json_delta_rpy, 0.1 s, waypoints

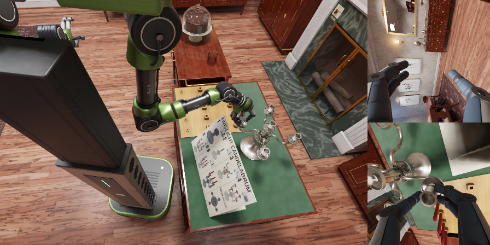R 207 -597 1023, 0 -27 -96, -5 96 -27, 22, tips 0 -19 145, 12 19 146, -12 20 146. L 501 326 1232, 95 24 -18, -17 -4 -98, 80, tips 0 49 146, 12 -48 147, -12 -48 147. Base. Camera -347 -345 1817, 53 5 -85, 12 -99 2

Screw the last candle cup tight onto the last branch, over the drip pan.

{"right": {"position": {"x": 0.1, "y": 0.0, "z": -3.0}, "grip": 0.05, "thumb": {"thumb_x": 0.0, "thumb_y": 11.9, "thumb_z": -3.7}, "index": {"index_x": 0.0, "index_y": -12.3, "index_z": -4.1}, "middle": {"middle_x": 0.0, "middle_y": -11.1, "middle_z": -3.8}}, "left": {"position": {"x": 0.1, "y": 0.0, "z": 0.0}, "rotation": {"roll": 0.3, "pitch": 0.6, "yaw": 0.2}, "thumb": {"thumb_x": 0.0, "thumb_y": 0.2, "thumb_z": 0.0}, "index": {"index_x": 0.0, "index_y": 0.0, "index_z": -0.4}, "middle": {"middle_x": 0.0, "middle_y": 0.0, "middle_z": -0.4}}, "base": {"forward": -0.2, "left": 0.0, "turn_left": 0.0}}
